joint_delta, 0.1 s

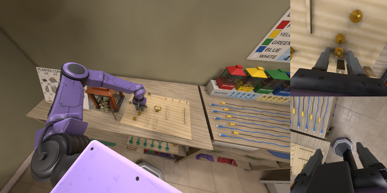R joints 167 17 -22 85 17 -91 48, 462 -479 400, 0 0 -100, -71 -71 0, 94. L joints 106 46 43 101 79 63 -137, 486 258 33, 0 -1 -100, -22 98 -1, 45. Torso joints 842. Base. Head 26 50. Camera 119 34 693, 58 28 -77, 44 -90 0

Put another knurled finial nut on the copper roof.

R501500500501500500500500 L486495500492497487507500 B500500500
